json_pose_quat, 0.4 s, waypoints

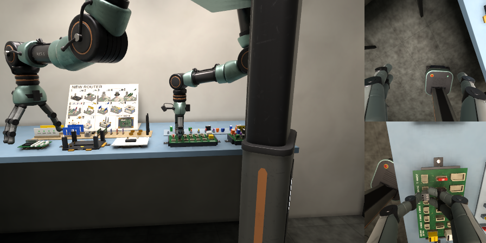R 310 -256 62, 3 -4 -100, 55 -84 4, 10, tips 0 -14 145, 12 13 147, -12 13 146. L 545 239 155, 0 0 -100, 0 -100 0, 126, tips 0 75 145, 12 -74 147, -12 -74 147. Base. Camera -186 606 334, 48 -85 -21, -87 -49 -1
{"right": {"position": [0.310, -0.256, 0.062], "rotation": [0.021, 0.958, 0.285, 0.008], "gripper": 0.010, "thumb": [0.000, -0.014, 0.145], "index": [0.012, 0.013, 0.147], "middle": [-0.012, 0.013, 0.146]}, "left": {"position": [0.545, 0.239, 0.155], "rotation": [0.000, -1.000, 0.000, 0.001], "gripper": 0.126, "thumb": [0.000, 0.075, 0.145], "index": [0.012, -0.074, 0.147], "middle": [-0.012, -0.074, 0.147]}, "base": [0.000, 0.000, 0.000]}

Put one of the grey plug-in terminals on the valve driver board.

{"right": {"position": [0.311, -0.256, 0.056], "rotation": [0.019, 0.958, 0.286, 0.008], "gripper": 0.000, "thumb": [0.000, -0.010, 0.144], "index": [0.012, 0.009, 0.146], "middle": [-0.012, 0.010, 0.145]}, "left": {"position": [0.545, 0.238, 0.155], "rotation": [0.001, -1.000, 0.000, 0.001]}}
